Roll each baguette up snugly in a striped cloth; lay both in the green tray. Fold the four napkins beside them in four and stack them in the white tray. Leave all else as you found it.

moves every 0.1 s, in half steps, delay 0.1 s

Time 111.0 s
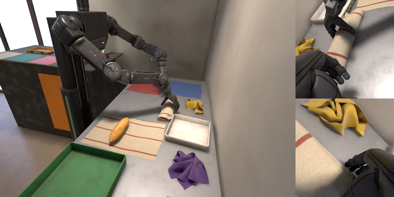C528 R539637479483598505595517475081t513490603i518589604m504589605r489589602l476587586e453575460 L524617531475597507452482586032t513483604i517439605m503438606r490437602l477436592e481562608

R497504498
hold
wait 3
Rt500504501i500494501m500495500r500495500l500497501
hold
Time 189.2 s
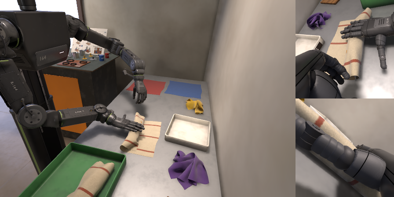C528 R482646421546588487585452477081t602501527i522619583m504629586r485620584l468607568e387595385 L486617462475597507452481586033t513484604i518438605m503438605r489438602l477436591e446557540

R514506492504500509500
R511508493l500498502
R506508494501500505500l501498503
Rl501498503
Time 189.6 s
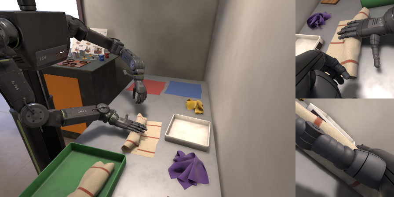C528 R485646421543590488586456477081t602501527i523620582m504629586r485620583l467606568e389594386 L485617462475597507452481586033t513484604i518438605m503438605r489438602l477436591e446557540

hold
hold
hold
hold
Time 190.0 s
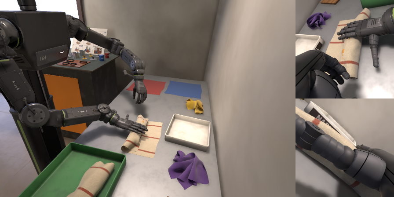C528 R485646420542590488587456477081t602501527i523619583m504629586r485620584l468605570e389594386 L486617462475597507452481586033t513484604i518438605m503438605r489438602l477436591e446557540

R502504497502500504500
R510504494503500506500
R516504493504500509500
R518506492503500511500
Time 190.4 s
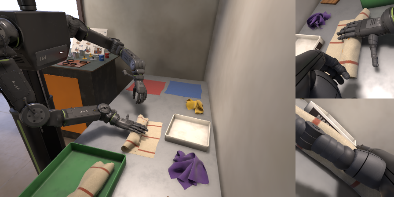C528 R486646420541590488587457477081t602501527i523619583m504629586r485620584l468605570e390594386 L486617462475597507452481586033t513484604i518438605m503438605r489438602l477436591e446557541

R520508493503500511500
R521508492505500512500
R521510492505500512500
R521510492504500514500l500499501
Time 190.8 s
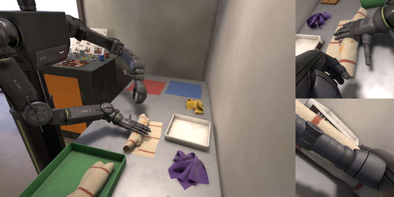C528 R489646419536593490589462476081t602501527i522618584m504629586r485620584l468605570e393593386 L485617462475597507452481586033t513484604i518438605m503438605r489438602l477436591e446557540

R519512491504500514500l499499501
R519514491504500514500l498499501
R519516491504500514500l498498502
R516510493505500512500i500498502l500499501
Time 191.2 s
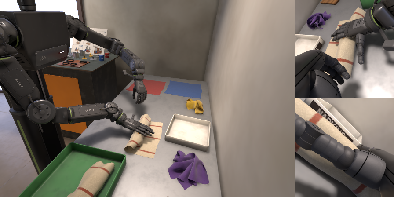C528 R492647418530595491592468475081t602501527i522618584m504629586r485620584l467604571e397591387 L485617462475597507452481586033t513484604i518438605m503438605r489438602l477436591e446557540

Rl502500500
hold
hold
hold
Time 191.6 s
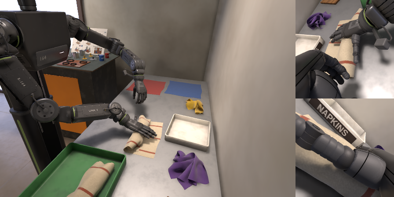C528 R495648418526596493593473475081t602501527i522616586m504629586r485620584l468603571e400590388 L486617462475597507452481586033t513484604i518438605m503438605r489438602l477436591e446557541

R498498499
R498494499
R494486499499500497500
R487478502498500492500
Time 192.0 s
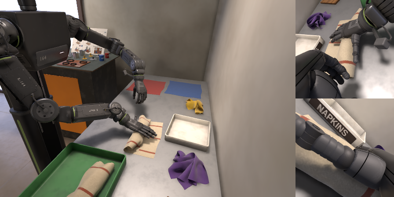C528 R495647418525597493593474475081t602501527i522616586m504629586r485620584l468603571e400590387 L486617462475597507452481586033t513484604i518438605m503438605r489438602l477436591e446557541

R476474505495500485500
R466476506494500478500
R457484510492500470500e456516488
R451490513491500464500
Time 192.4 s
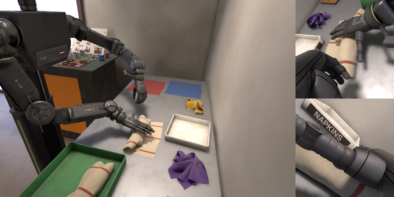C528 R491643418534594490590465475081t602501527i522616586m504629586r485620584l468603571e396591386 L486617462475597507452481586033t513484604i518438605m503438605r489438602l477436591e446557541

R451496513490500466500
R453498512490498469500
R464498509494498475500
R474498505497498482500
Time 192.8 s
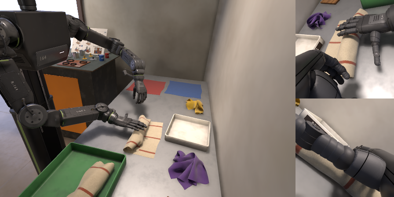C528 R484642420550585486582448478081t602501527i522616586m504629586r485620584l468603571e388594385 L486617462475597507452481586033t513484604i518438605m503438605r489438602l477436591e446557541

R484498504
R492498502499500495500
hold
hold
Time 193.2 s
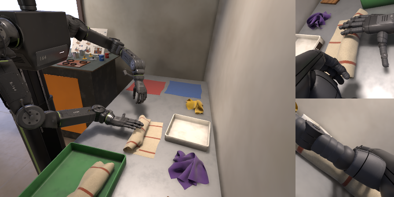C528 R482642421555582485579442479081t602501527i522616586m504629586r485620584l468603571e385595384 L486617462475597507452481586033t513484604i518438605m503438605r489438602l477436591e446557541

hold
R497504498
R495510497
R493516496
R490520497502500501500
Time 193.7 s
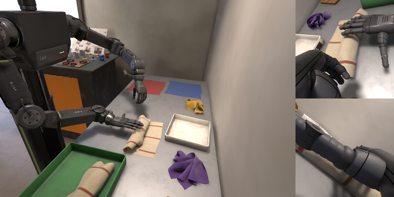C528 R482643421556582485579442479081t602501527i522616586m504629586r485620584l468603571e385595385 L486617462475597507452481586033t513484604i518438605m503438605r489438602l477436591e446557541

R492520498
R494518499
R497514498
R497510498
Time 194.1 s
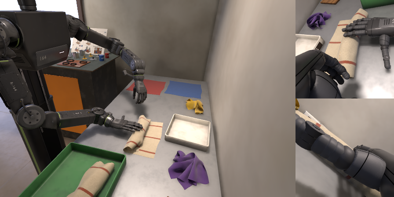C528 R481646421555582485579443479081t602501527i523619583m504629586r485620584l468603571e385596386 L486617462475597507452481586033t513484604i518438605m503438605r489438602l477436591e446557541

hold
hold
hold
R505504496
